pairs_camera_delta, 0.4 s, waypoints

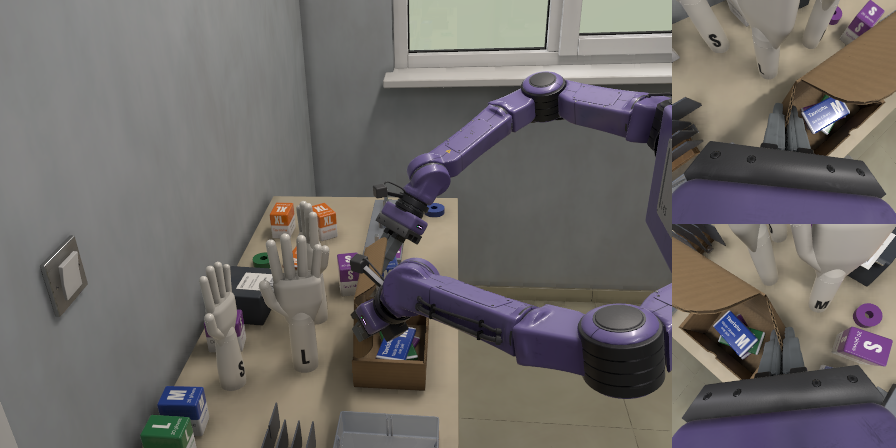R 89 81 1439, -49 87 6, -57 -37 73, 7. L 50 191 1239, -33 45 83, 81 -31 49, 7. Base. Camera 896, -6 -88 -47

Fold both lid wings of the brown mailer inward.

R: position x=+4 y=+4 z=-7 rotation rx=+0.8 ry=+15.4 rz=+8.4 grip=-6 | L: position x=+8 y=-3 z=+5 rotation rx=-0.6 ry=-15.3 rz=-9.0 grip=-7 | base forward=+0 left=+0 turn_left=+0.0
